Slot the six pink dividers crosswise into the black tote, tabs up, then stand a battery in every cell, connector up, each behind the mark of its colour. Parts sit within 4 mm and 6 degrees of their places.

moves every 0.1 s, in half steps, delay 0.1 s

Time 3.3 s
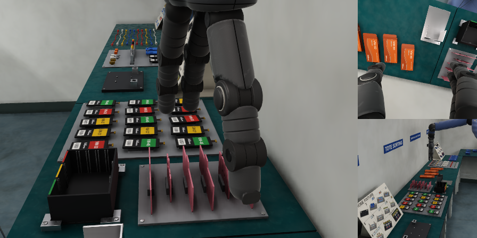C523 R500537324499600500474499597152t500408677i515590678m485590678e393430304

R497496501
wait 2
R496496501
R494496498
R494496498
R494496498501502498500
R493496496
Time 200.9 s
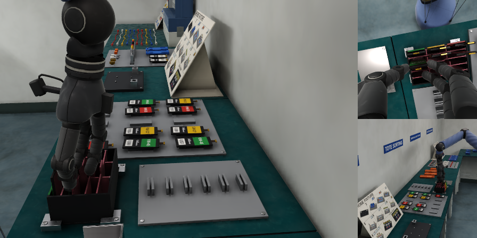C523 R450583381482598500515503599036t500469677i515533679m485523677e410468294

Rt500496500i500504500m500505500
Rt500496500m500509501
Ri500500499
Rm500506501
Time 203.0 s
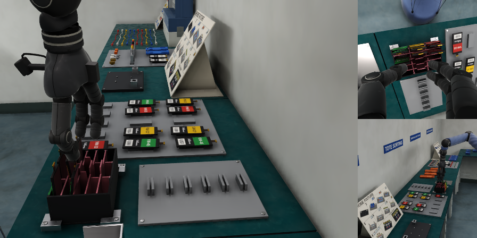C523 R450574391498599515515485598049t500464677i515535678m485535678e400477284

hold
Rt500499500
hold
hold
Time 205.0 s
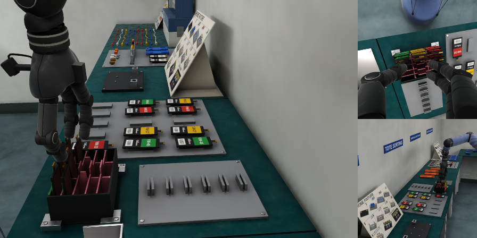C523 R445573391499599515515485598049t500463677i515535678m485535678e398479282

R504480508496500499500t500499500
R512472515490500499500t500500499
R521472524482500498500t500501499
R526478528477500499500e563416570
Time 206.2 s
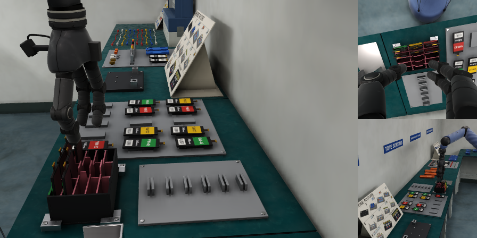C523 R450568395500600502515498599051t500462676i515536678m485536678e410462295

hold
hold
R480502521508500501500
R465506541516500501500t500503500i500498500m500497500
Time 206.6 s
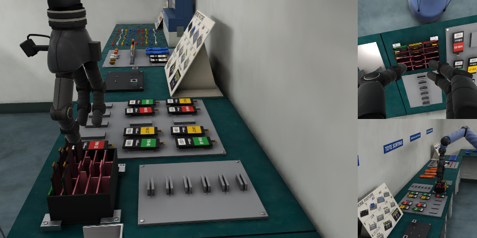C523 R450567395500600502515498599051t500462676i515536678m485536678e410462295

R461510546518500502500t500500501i500500501m500499500
R467512540516498501500t500503500i500498500m500497500
R478518526510500501500t500499500i500499500m500501500
R490520511t500500499
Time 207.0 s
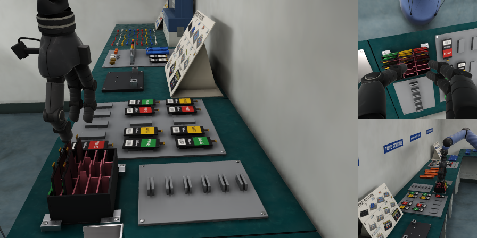C523 R444570403499599513515487598049t500463677i515536678m485534678e408467292

R496514505502500501500t500499500e495512490
R497508501
R497502501
R499502502
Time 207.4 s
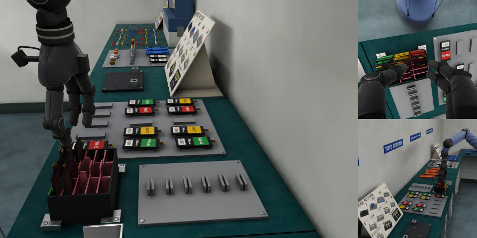C523 R443574405499599515515485598049t500463677i515535678m485535678e409469292

hold
hold
hold
R501500503
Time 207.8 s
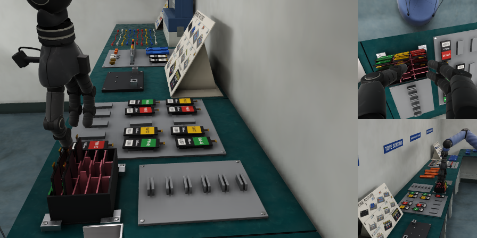C523 R443574405499599515515485598049t500464676i515535678m485535678e409469292

R504498501
R506498502
R508500503
R506500502
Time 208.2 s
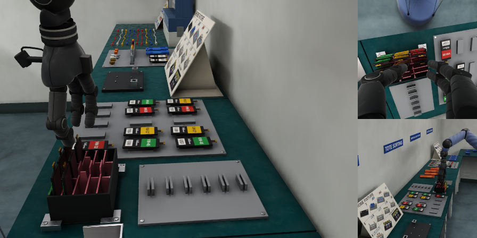C523 R445574405498599515515485598048t500464676i515535678m485535678e409468293

R503498503
R501498503
hold
hold
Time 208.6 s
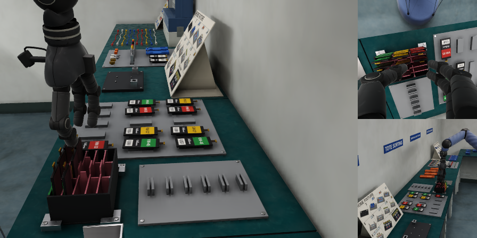C523 R445574405498599515515485598048t500464676i515535678m485535678e410468293

hold
R497496501
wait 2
R497494501
R497492501
R499488504t500499500i500501500m500501500
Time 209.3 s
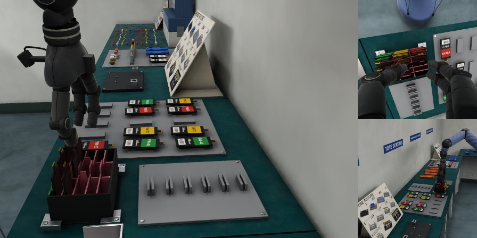C523 R445573405499599515515485598049t500463677i515535678m485535678e409469292

R503482510496500499500
R507474515490500499500
R511474523482500498500e542434563
R514478528478500497500
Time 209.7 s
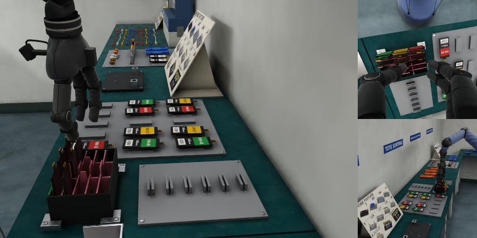C523 R447569407499599511515489598050t500463677i515536678m485536678e415460300

R510486520484500499500
hold
R497498497500500500500
hold
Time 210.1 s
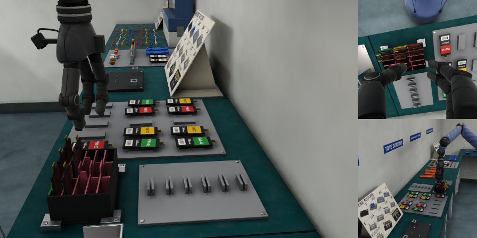C523 R449567410500600501515499599050t500463677i515536678m485536678e420453308

hold
hold
R499496504
hold
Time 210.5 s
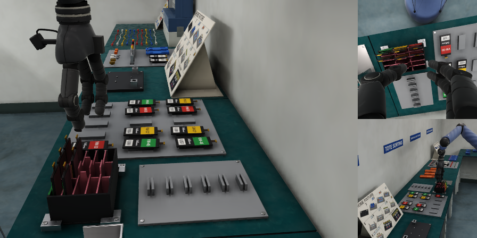C523 R449568409500600502515498599050t500463677i515536678m485536678e420453308

hold
hold
hold
hold
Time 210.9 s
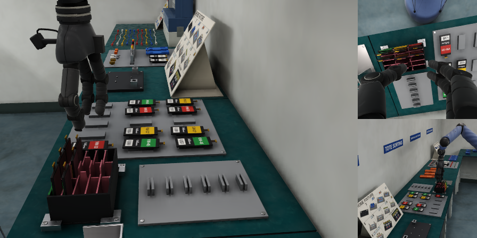C523 R449567409500600502515498599050t500463677i515536678m485536678e419453308

R491502544500490500500
R486510584500482500500e553474573
R485522607500478500500e568470597
R485536605501478498500e568486597
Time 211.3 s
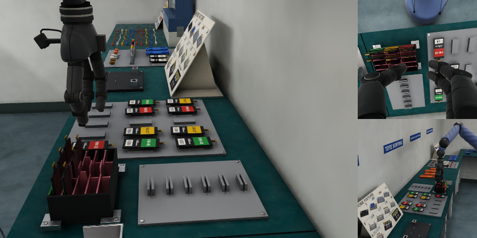C523 R448569420500600501507499600050t500463677i515536678m485536678e426450316

R484558590501480498500e571512590
R486578573503484499500e567532578
R488582559504486501500e560542567
R490574547503490499500e549542555
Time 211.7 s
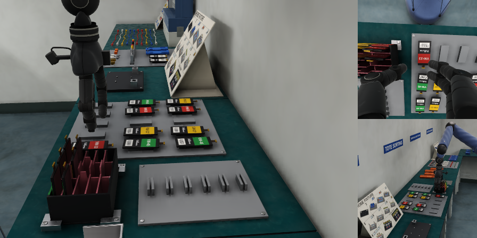C523 R445583438500600501493499600050t500463677i515536678m485536678e441449338

R494544530503494499500
hold
hold
hold
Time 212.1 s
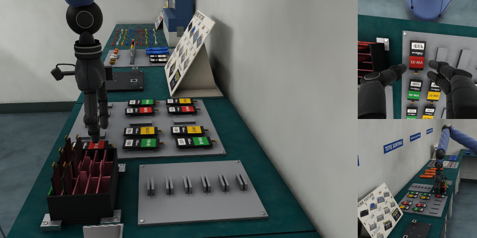C523 R445591443500600502489498599050t500463677i515536678m485536678e448454346

R497498501
hold
hold
hold
R497516501e511534491
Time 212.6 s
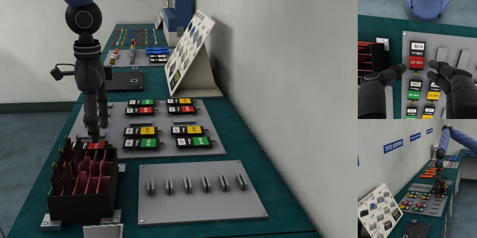C523 R445591443500600502489498599050t500463677i515536678m485536678e448454346

R497534501500502500500e521562488
R498544499e520560492
R497538501e514542496
R496524501
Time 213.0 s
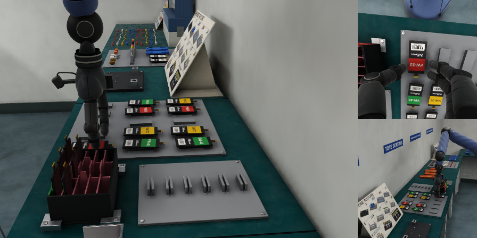C523 R445597443499600502490498599050t500463677i515536678m485536678e451463345

R497510501
R497502501
hold
Rt500504500i500496500m500496500
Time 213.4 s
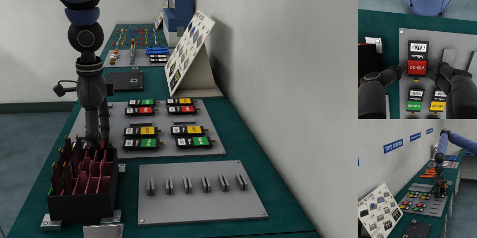C523 R445601443500600502490498599050t500463677i515536678m485536678e453466346

Rt500507500i500494500m500494500
Rt500504499i500497499m500498499
Rt500507498i500495499m500495499
Rt500510497i500493498m500493498
Rt500509498
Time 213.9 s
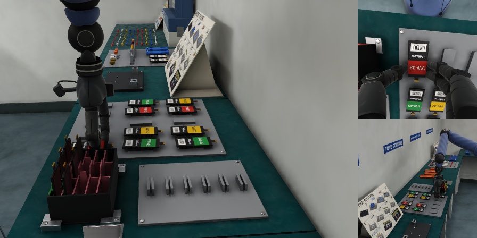C523 R445601443500600502490498599042t500467676i515532678m485532678e453466346

R497490501i500493499m500493499
R506460502
R520430503
R556438502t500509498e479466482
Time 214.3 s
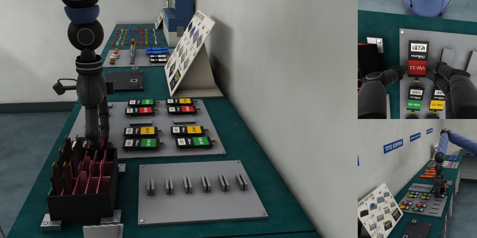C523 R445598443500600502490498599041t500467676i515531678m485531678e452464345

R590466497
R608490480498500499500
R610498462e491514470
R604500449e487512464
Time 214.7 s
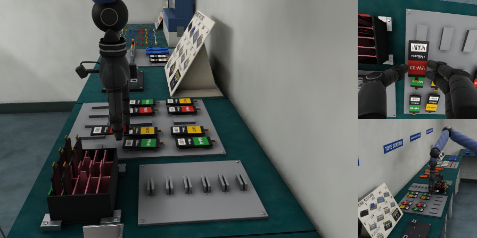C523 R465590440499600502490498599041t500468676i515531678m485532678e448461340

R600498443e488512468
R598498442e490514473
R600498443e494512481
R600500443e499530478
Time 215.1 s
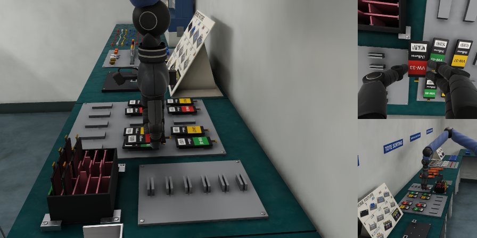C523 R487590428499600502490498599041t500468676i515531678m485532678e446463334

R600500443499502497500e505544480
R598502441
R600500443
R597498444
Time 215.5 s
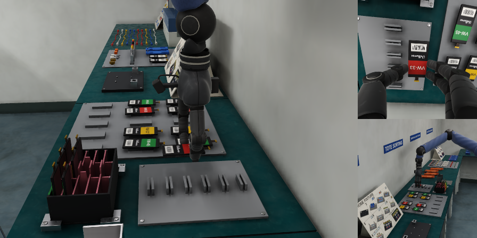C523 R508591415499600502490497600041t500468676i515531678m485532678e446469332

R595502446e514508520
R577524454
R555544470
R526538486
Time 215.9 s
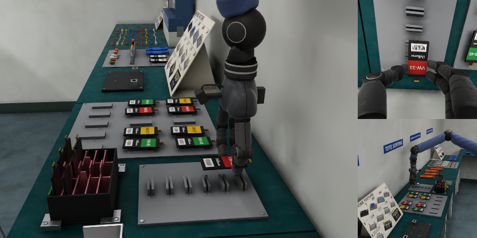C523 R526595405499600502491497600041t500468676i515531678m485532678e450472335

R508516496t500506499i500494499m500495499
Rt500502500i500498500m500498500
Rt500499500i500501500m500501500
Rt500498500i500502500m500502500
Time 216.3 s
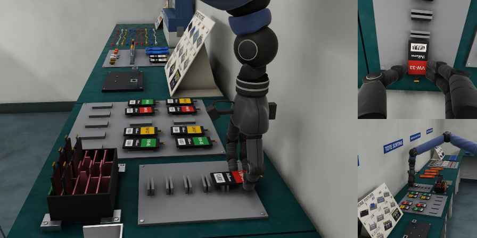C523 R529599403500600502491498600043t500467677i515532678m485532678e450474335

Rt500497500i500503500m500504500
Ri500503500m500503500
hold
hold
